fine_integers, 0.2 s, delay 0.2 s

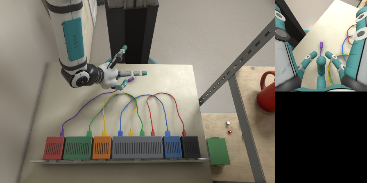R 374 -122 69, -27 64 -72, 77 -30 -56, 95, tips 0 -124 123, 112 -36 129, 12 17 147, 13 -17 93, -19 -6 147. Base. Camera 768 -174 756, -41 13 -90, 19 98 6
37384,-12233,6916,-20628,-11724,-1075,9478,0,-12450,12295,11164,-3597,12935,1232,1659,14674,1266,-1678,9325,-1908,-644,14684,0,0,0

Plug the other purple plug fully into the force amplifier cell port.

37309,-11766,6501,-20635,-11709,-1075,9486,0,-12418,12242,11161,-3592,12942,1280,1614,14680,1264,-1670,9320,-1977,-692,14693,9,-1,4
